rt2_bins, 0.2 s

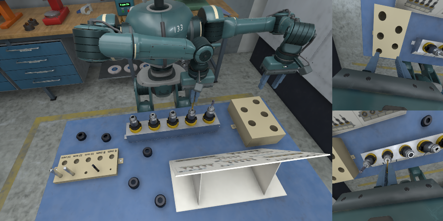R 325 92 219, 1 0 -100, -1 -100 0, 4. L 316 397 237, 0 0 -100, -8 -100 0, 46. Base. Camera 760 -64 690, -64 6 -77, 13 99 -3

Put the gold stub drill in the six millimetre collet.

0 128 128 125 128 128 128 255 128 128 128 128 128 128 149 128 128 128
